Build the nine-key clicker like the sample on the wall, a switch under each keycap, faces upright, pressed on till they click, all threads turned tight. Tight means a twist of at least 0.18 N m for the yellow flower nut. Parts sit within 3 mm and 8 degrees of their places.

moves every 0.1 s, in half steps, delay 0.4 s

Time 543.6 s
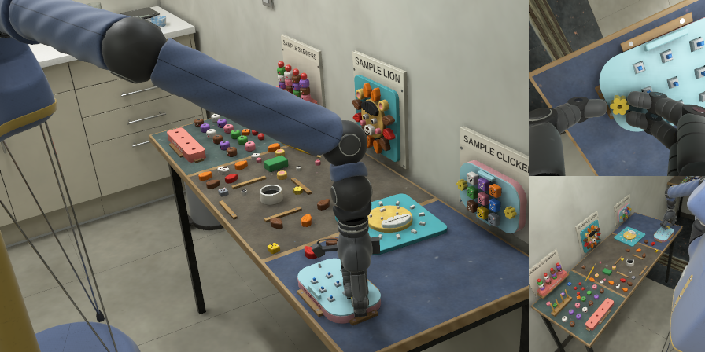C527 R523725541499600500484500599025t500475658i515523660m485524661e428581559

R499496502500406500500
R496496502500406500500
R496496505500408500500
R495496503500408500500
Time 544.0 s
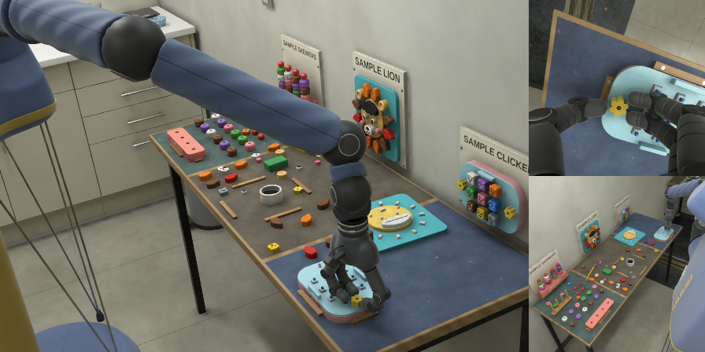C527 R524724541500600500422500563025t500475658i515523660m485524661e428581560

R496496502500406500500
R496496502501406498500
R497496503501406498500e511508514
R494494501500406500500
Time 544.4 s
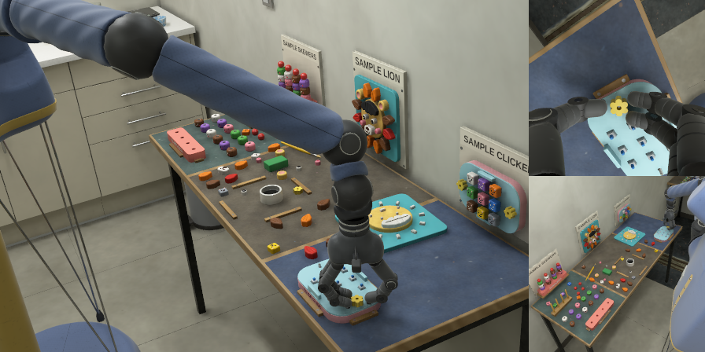C527 R523725542499600500400499497025t500475658i515523660m485524661e429580560

R496494502500406500500
R493496502500406500500
R495496503500406500500
R494496501500414500500
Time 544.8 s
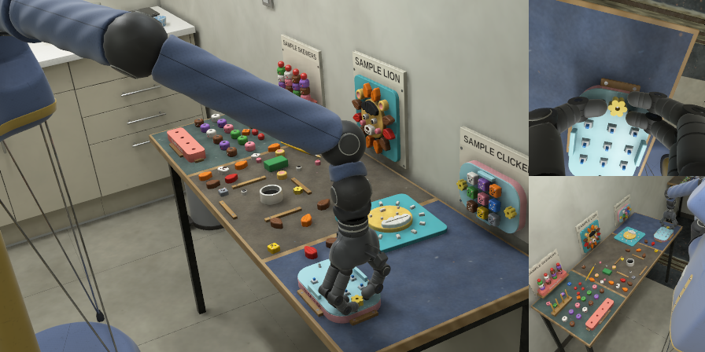C527 R523724542500600500427500431025t500475658i515523660m485524661e428580560

R494496501500446500500
hold
R497496500501498498500
hold
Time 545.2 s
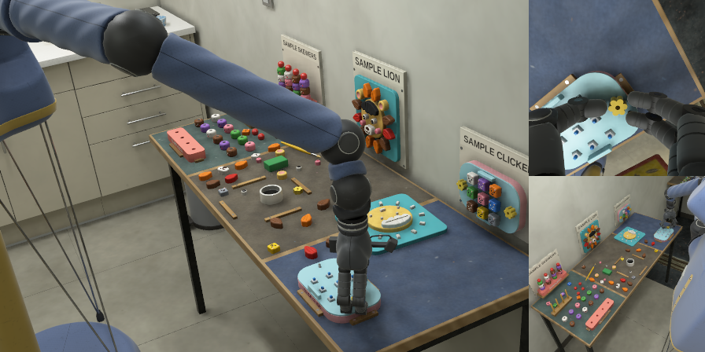C527 R523724542500600500482500402025t500475658i515523660m485524661e429579560

hold
Rt500503500i500496500m500495500
Rt500504500i500495500
Rt500501500i500495500m500494500
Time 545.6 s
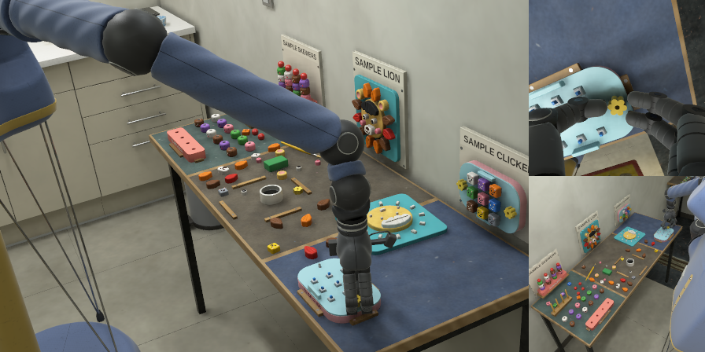C527 R523724542500600500498500400025t500475658i515523660m485524661e428578560

Rt500498500i500495500m500494500
Ri500495500m500494500
Ri500495500m500499499
Ri500495500
Rt500503499i500499499m500497499
